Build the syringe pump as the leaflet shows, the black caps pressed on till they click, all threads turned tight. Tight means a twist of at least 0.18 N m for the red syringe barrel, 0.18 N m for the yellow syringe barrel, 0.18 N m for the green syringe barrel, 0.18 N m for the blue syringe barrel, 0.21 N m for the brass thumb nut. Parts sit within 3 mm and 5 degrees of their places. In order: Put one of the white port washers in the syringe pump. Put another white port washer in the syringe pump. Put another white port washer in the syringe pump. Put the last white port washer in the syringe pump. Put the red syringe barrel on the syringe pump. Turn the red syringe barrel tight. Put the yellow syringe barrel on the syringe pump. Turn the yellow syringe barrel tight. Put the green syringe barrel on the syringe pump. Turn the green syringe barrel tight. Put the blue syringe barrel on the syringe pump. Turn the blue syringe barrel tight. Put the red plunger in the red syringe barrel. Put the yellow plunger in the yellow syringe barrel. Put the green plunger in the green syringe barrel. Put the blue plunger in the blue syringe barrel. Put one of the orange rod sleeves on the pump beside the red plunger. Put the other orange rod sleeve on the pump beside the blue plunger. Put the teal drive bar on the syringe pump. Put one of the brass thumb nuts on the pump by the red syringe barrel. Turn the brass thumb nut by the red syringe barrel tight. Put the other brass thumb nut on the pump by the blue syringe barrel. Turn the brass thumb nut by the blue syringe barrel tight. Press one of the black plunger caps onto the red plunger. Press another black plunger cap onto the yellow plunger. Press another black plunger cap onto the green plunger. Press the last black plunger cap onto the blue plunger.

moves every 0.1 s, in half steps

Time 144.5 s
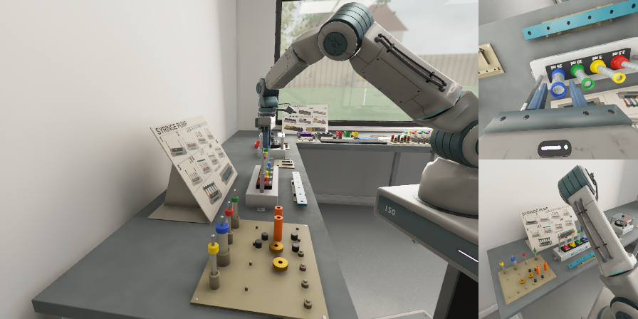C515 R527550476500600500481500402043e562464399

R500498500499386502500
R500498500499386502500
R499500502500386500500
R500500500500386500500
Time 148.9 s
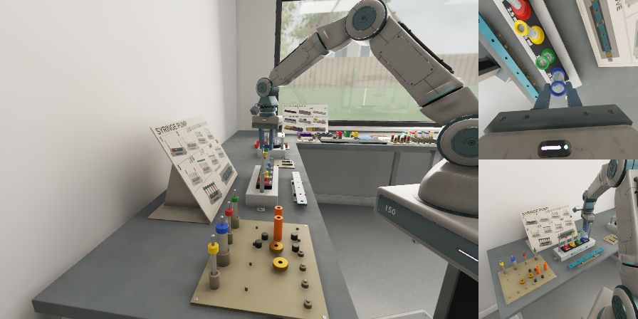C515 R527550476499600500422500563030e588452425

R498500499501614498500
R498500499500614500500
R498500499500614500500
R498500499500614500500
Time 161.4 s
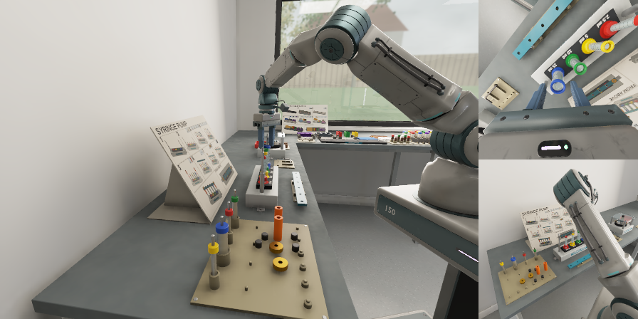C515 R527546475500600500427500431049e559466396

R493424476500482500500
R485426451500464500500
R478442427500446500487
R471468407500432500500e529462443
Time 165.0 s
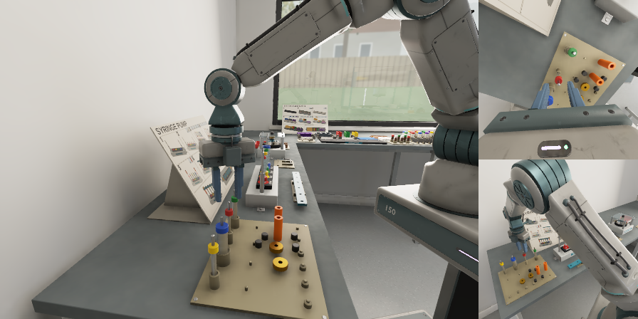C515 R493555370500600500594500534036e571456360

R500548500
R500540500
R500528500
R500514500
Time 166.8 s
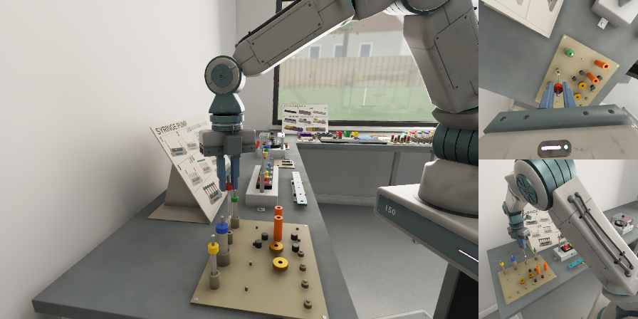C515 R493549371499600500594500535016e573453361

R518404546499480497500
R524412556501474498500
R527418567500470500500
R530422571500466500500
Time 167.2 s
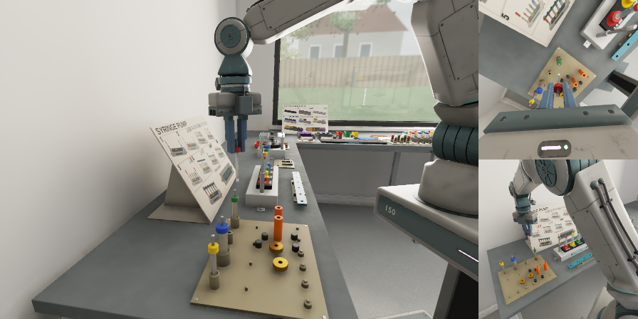C515 R498528383500600500585500553016e581446367

R531424573500466500500
R532430574500466500500
R536438581500462500500
R537452588498458499500
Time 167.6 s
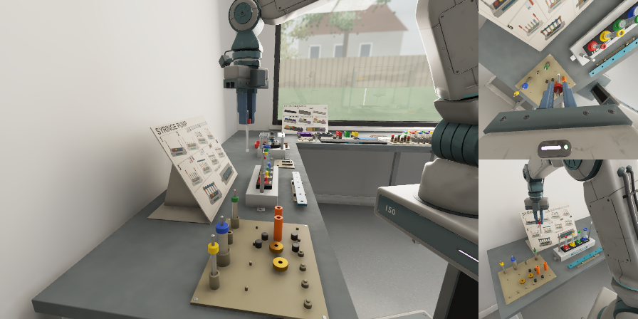C515 R505514400499600500568501574016e589440376

R537472595499456497500
R540490599500454500500
R543500601500454500500
R544502599500454500500
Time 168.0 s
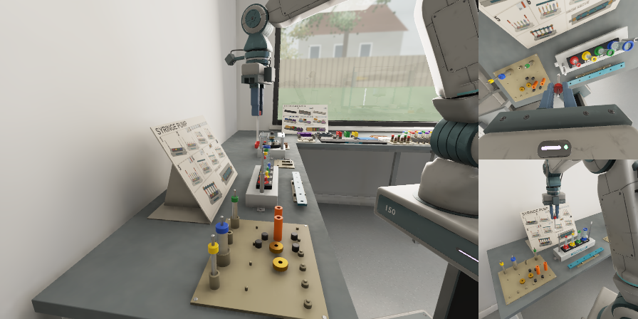C515 R514512420500600499541501591016e593438384

R537512591500458500500
R532528576500462500500
R523544554500474500500
R513554530502484501500
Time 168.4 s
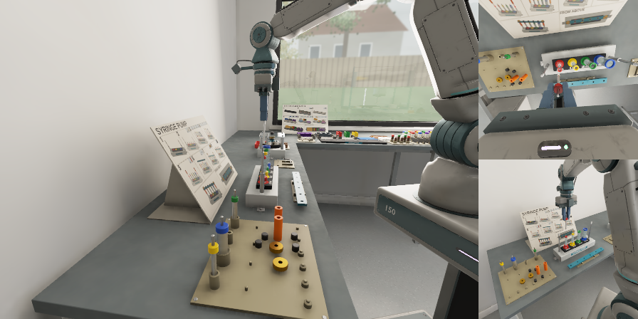C515 R520518434500600499519501598016e593438390

R505548512
R501532503
hold
R500504500
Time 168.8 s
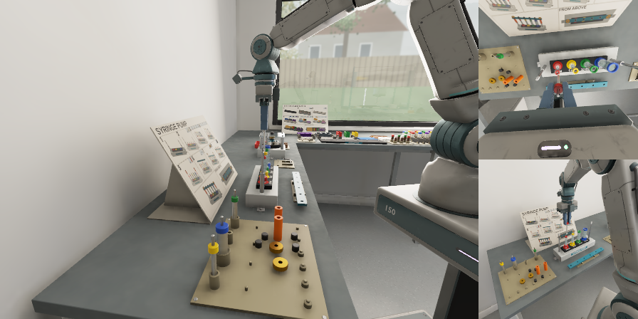C515 R520524435500600500517500598016e591439390

hold
hold
R499510497
R497518496
R497522496
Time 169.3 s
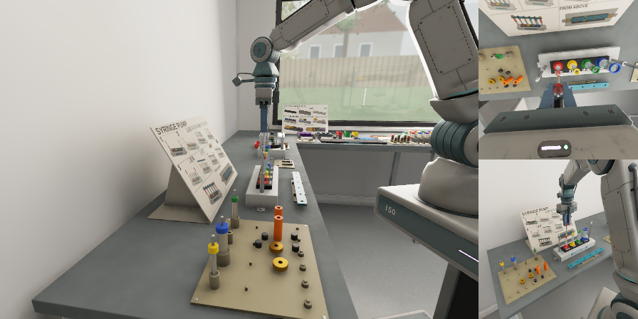C515 R519526434500600500517500598016e591439390

R498518499
R500520500
R500526500
R500544500
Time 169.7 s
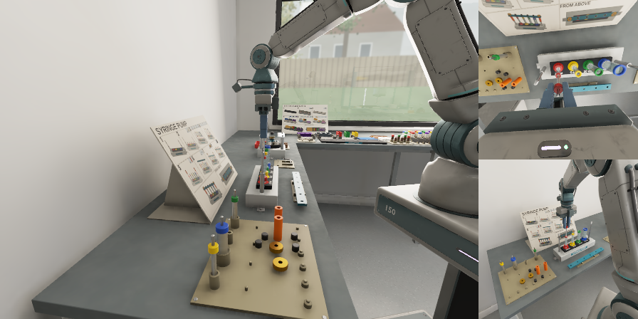C515 R519531434500600500517500598016e589440391

R500558500
R500560500
R500552500
R500536500
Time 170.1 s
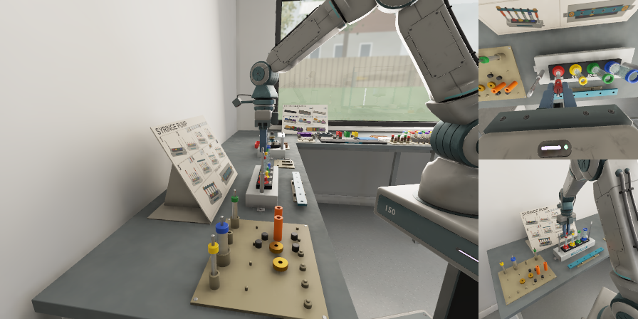C515 R519543434500600500518500598016e585442392

R500524500
R500510500
hold
hold
R500502500500500500519
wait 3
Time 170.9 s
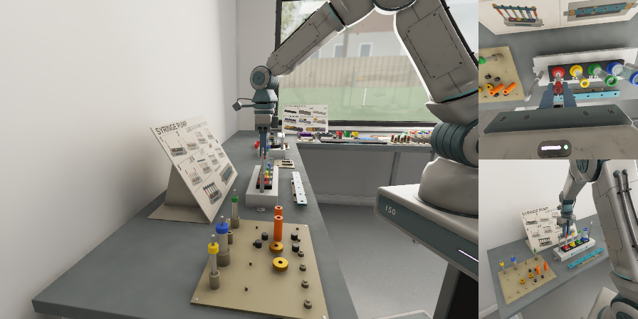C515 R519545434500600500518500598016e584443392

hold
hold
hold
hold
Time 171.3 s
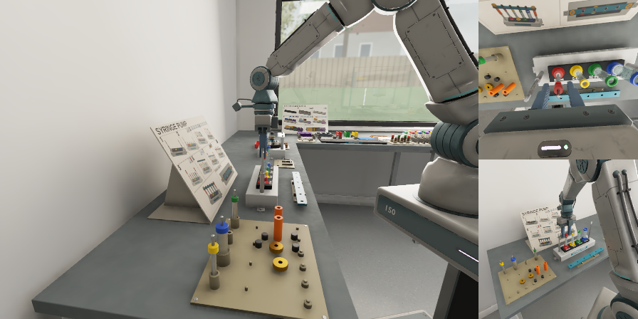C515 R519545434500600500518500598035e584443392

hold
hold
hold
R500484500
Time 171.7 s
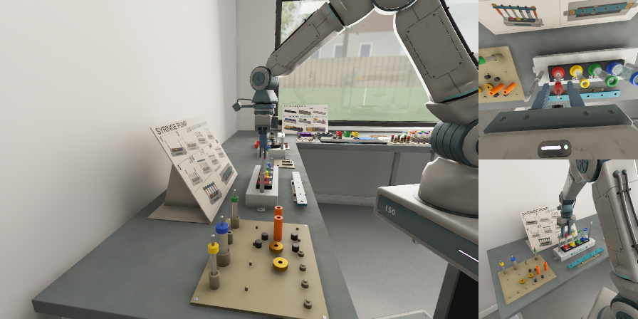C515 R519545434500600500518500598035e584443392

R501466498
R498442495
R496428486
R488434464
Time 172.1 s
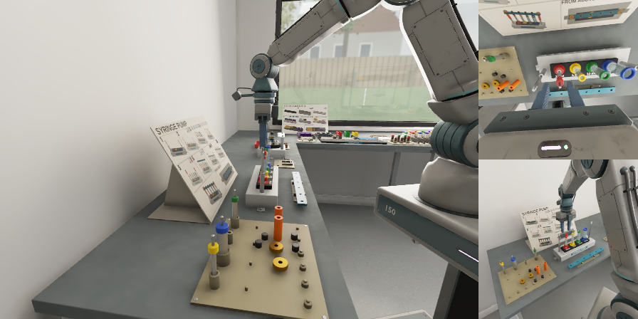C515 R519535433500600500517500598035e588440391

R479454438
R471480411
R465494397
R462500389
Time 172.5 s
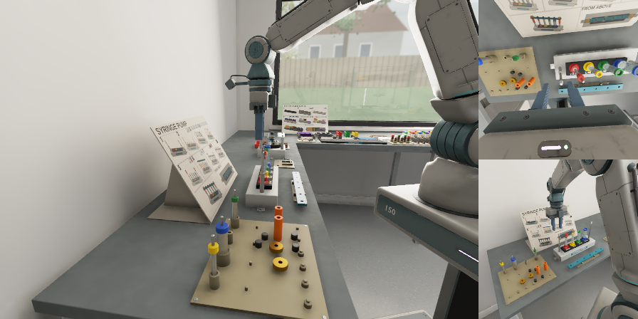C515 R514529417500600500518500598035e590439385

R461500388
R462500389e484510457
R462500389
R462500389
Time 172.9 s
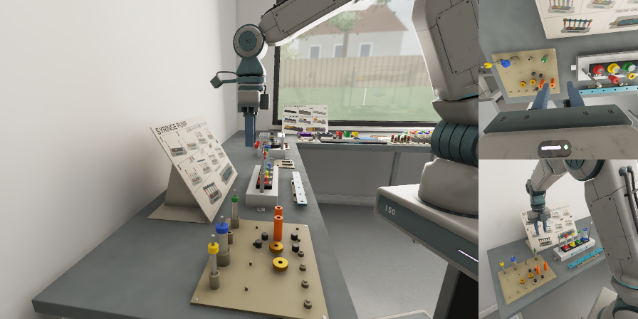C515 R507529397500600500518500598035e588441376

R464502390
R462504389
R462510390
R463528396
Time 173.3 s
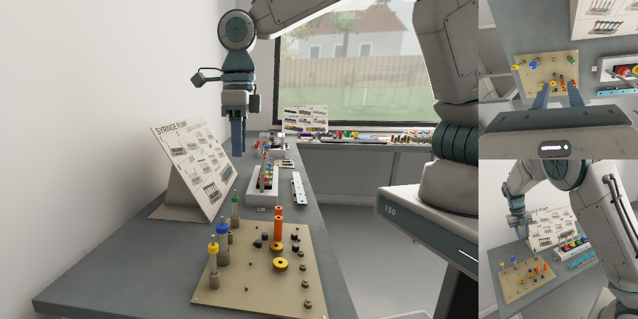C515 R498529371500600500518500598035e583445368

R467546401
R469562406500500500500
R471570411
R472574417
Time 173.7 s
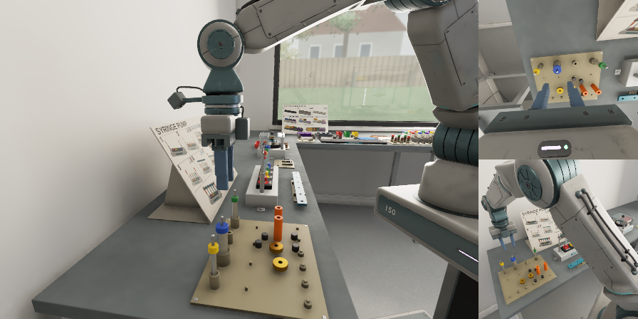C515 R492541351500600500518500598035e575453359

R474568422
R480550441
R486532463
R495514484
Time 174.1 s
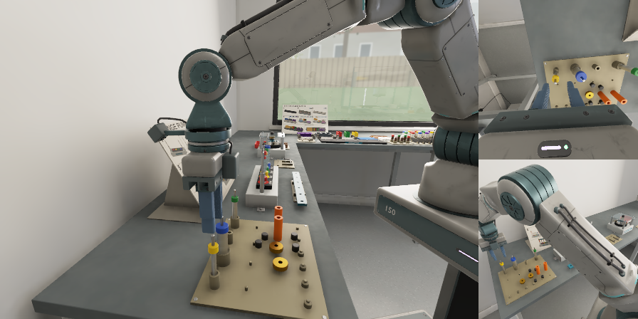C515 R488552339500600500518500598035e568461353

hold
hold
hold
R500512500
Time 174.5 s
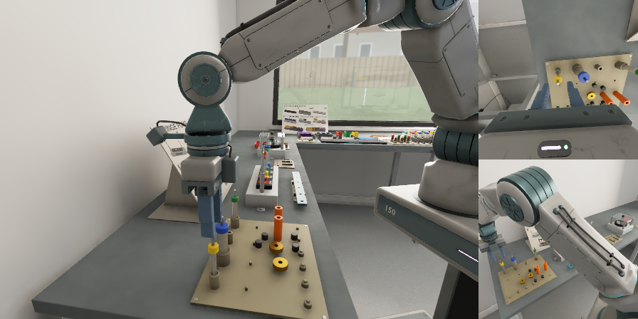C515 R487553338500600500518500598035e568461353

R498528499
R498542499
R500546500
R500540500
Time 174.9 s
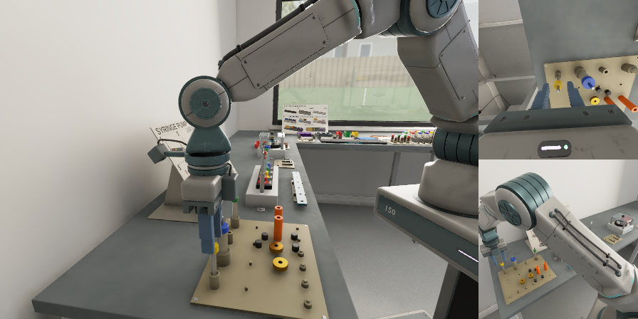C515 R487561338500600500518500598035e566464352

R500528500
R500514500
hold
hold
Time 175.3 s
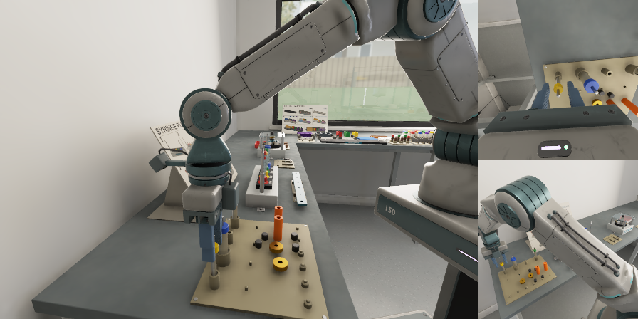C515 R487564338500600500518500598035e565465351

R500500500500498500465
hold
hold
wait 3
R500486500
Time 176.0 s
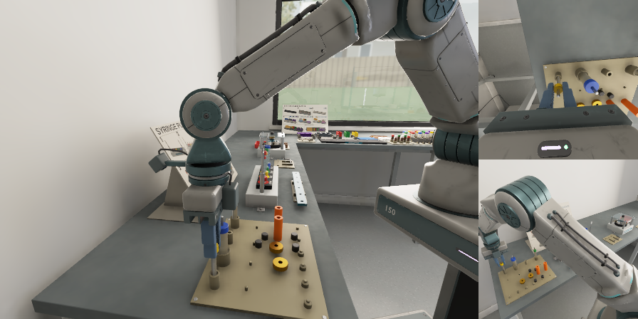C515 R487564338500600500517500599016e565465351

R500470500
R499440502
R500418504
R503400515
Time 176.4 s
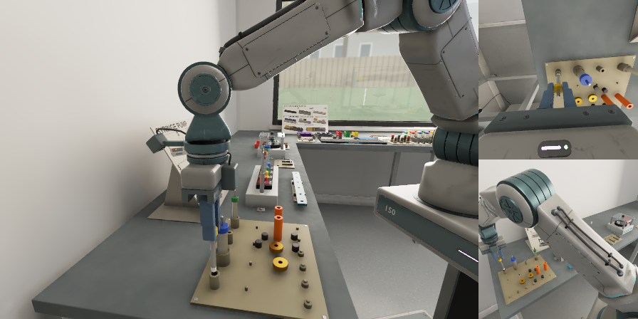C515 R487556338500600500517501599016e568461353

R511398531
R516402550
R520410563
R523418571
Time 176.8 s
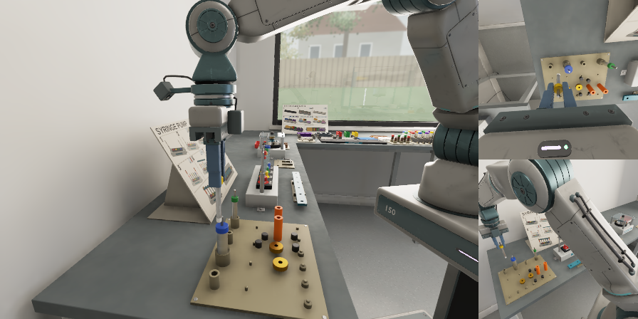C515 R490533347500600499517501599016e575452359

R524422574
R525426580
R525432584
R529448593
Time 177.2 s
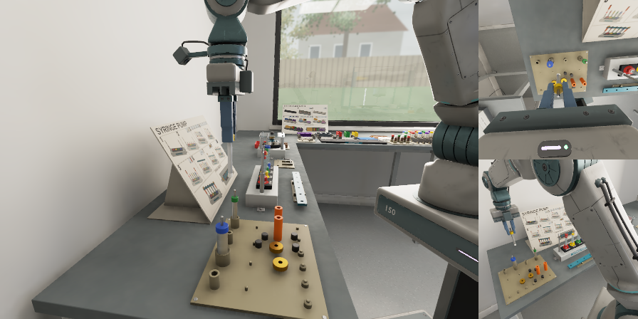C515 R495518363500600500517500599016e582445367

R531466599
R532484604e527480530
R533494607
R533500607
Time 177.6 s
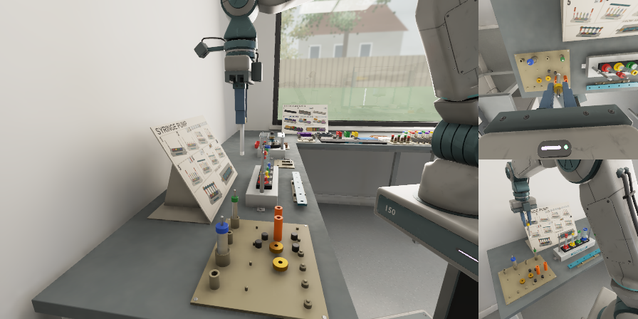C515 R501513381500600500517500599016e588440374

R533500607
R533500607
R533500607
R536500606
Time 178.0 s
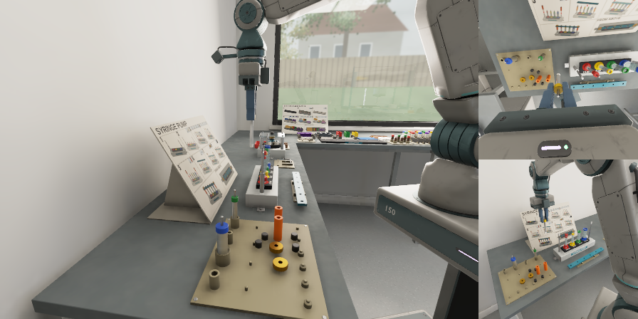C515 R508513406500600500517500599016e592438381

R533500607
R533500607
R533500607
R534500605
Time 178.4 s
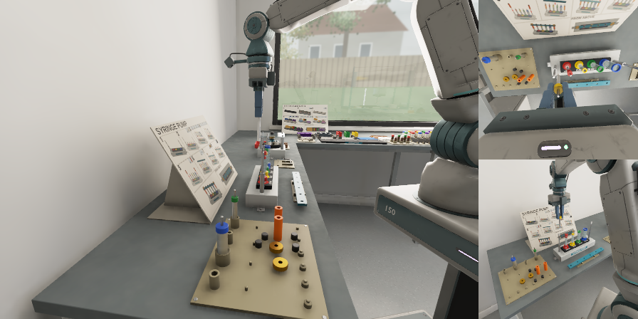C515 R515513428500600500517500599016e592438388

R532500601
R526508587
R521518566
R513536539
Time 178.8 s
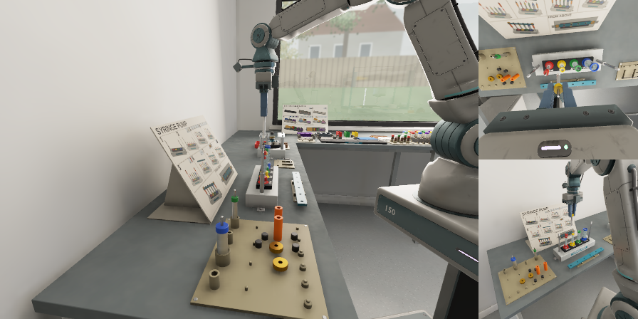C515 R521515446500600500517500599016e590440394

R507548517
R500546504500500500500
R500530500
R500514500
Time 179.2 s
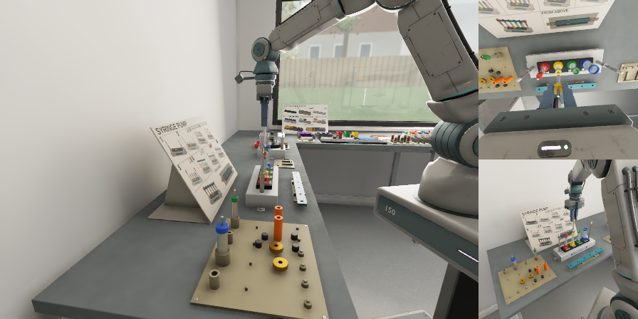C515 R522524448500600500517500599016e588441396

hold
hold
hold
R501510498
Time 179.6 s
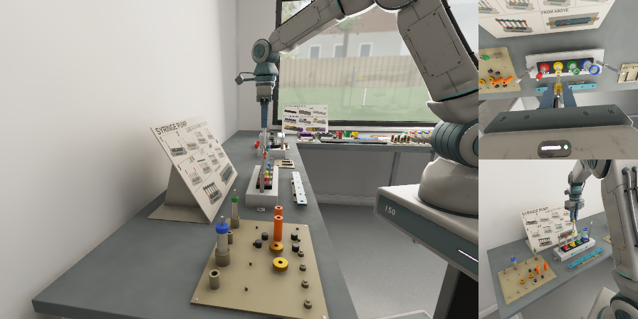C515 R521524448500600500517500599016e588441396

R503518499
R500522500
R499518502
R500520500
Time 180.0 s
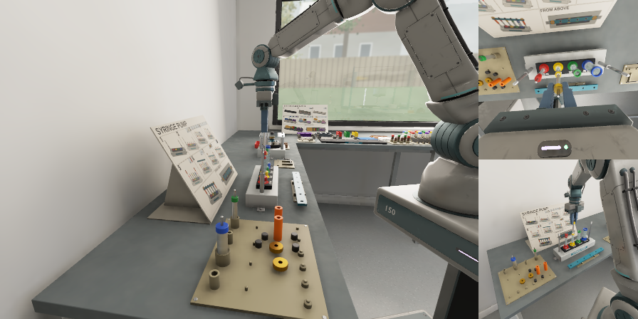C515 R522528448500600500517500599016e587442396

R500526500
R500544500
R500560500
R500560500
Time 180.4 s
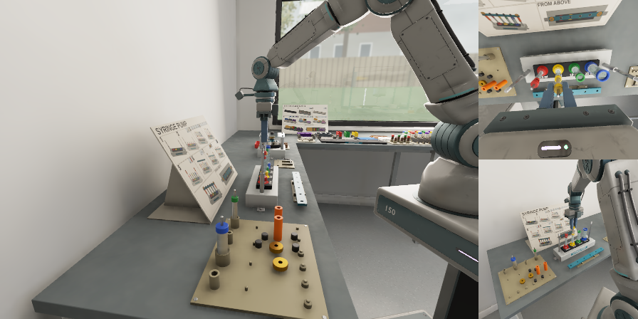C515 R522538448500600500517500599016e585443397

R500552500
R500536500
R500524500
R500510500
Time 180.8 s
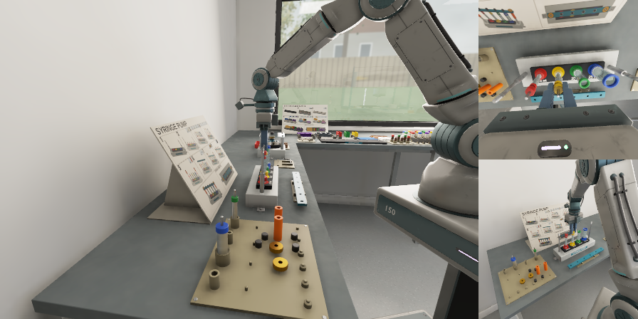C515 R522545448500600500517500599016e582445398

hold
hold
R500502500500500500519
hold
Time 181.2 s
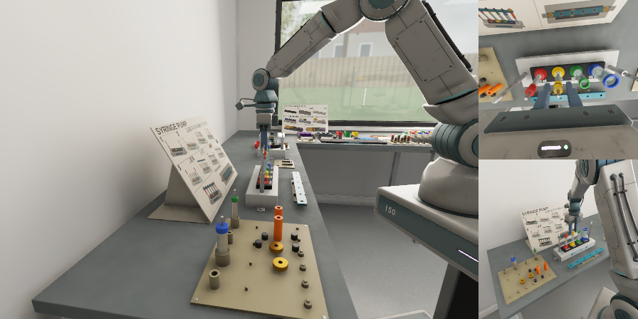C515 R522545448500600500517500599035e582446398

hold
hold
hold
hold
R500488500
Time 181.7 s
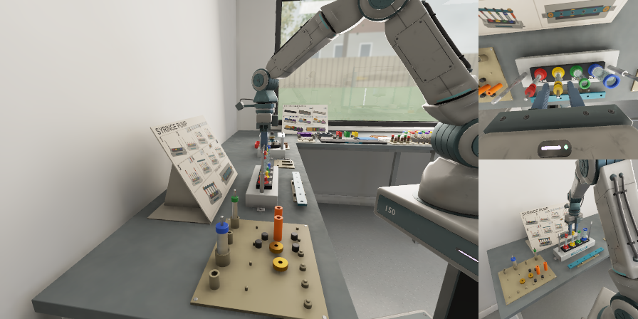C515 R522545448500600500517500599035e582446398

R500472500
R498450499
R495436493e516486484
R488440475
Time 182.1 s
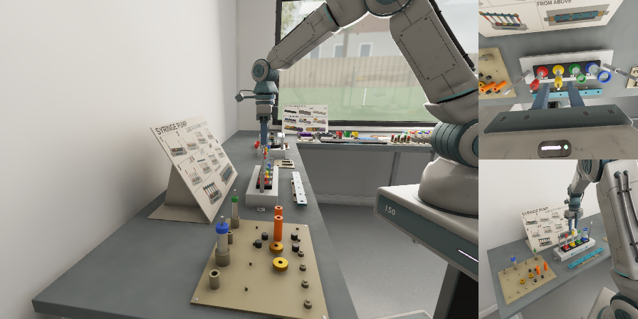C515 R521536448500600500517500599035e584443396

R482456454
R471478432
R464492415
R459500403
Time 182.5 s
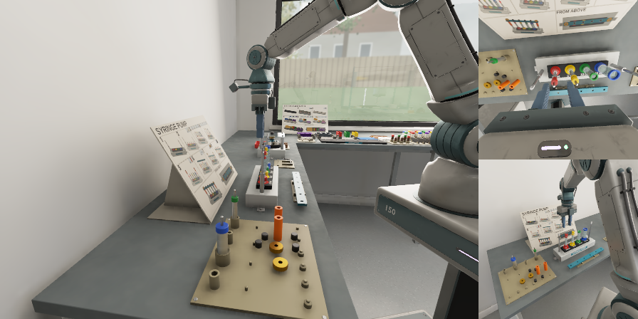C515 R516530435500600500517500599035e586442390

R459500403
R459506403
R458516405
R461532408
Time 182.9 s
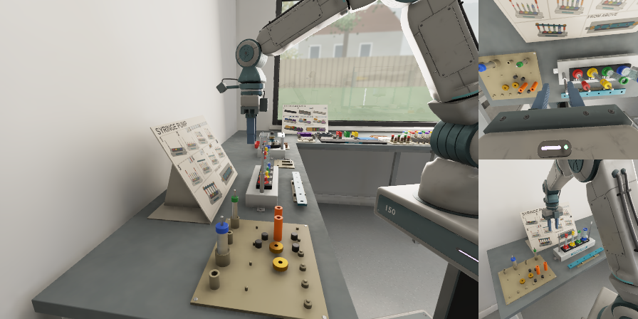C515 R509531418500600500517500599035e584442383

R463548414
R467560418
R468566424500500500500
R470564429
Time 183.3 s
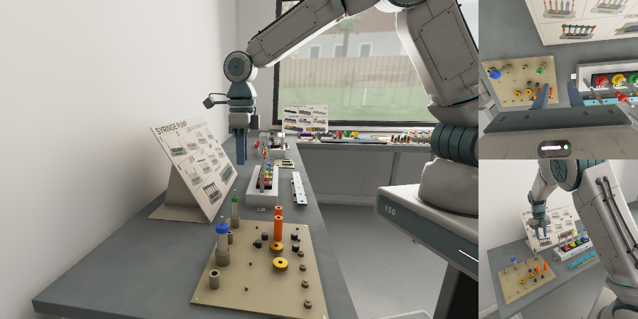C515 R501543398500600500517500599035e578447377

R472558435
R479544450
R489526469
R493510487
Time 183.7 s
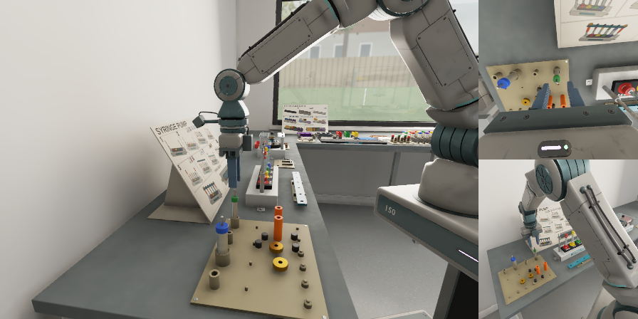C515 R496552387500600500517500599035e572452372

R497502496
R500500500
hold
R500502500
